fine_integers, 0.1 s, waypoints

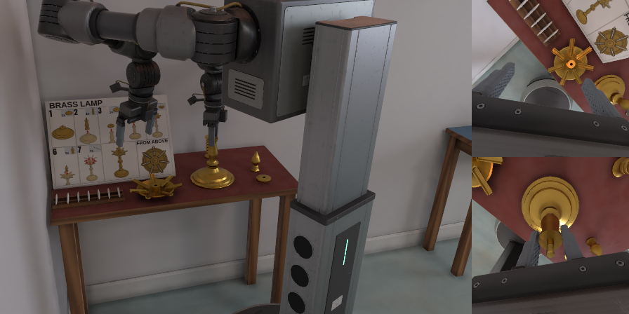R 448 -70 854, 0 0 -100, 59 -81 0, 34. L 457 235 943, 24 4 -97, 22 -98 1, 110. Base. Camera -706 910 1496, 66 -62 -42, -67 -74 4
44837,-6990,85390,29851,9721,51,3361,45655,23451,94310,-30851,-3484,-3875,11000,0,0,0

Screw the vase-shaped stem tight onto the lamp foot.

44741,-7017,85405,31279,-2528,30,0,45538,23489,94369,-30906,-3560,-3888,11000,-9,0,8
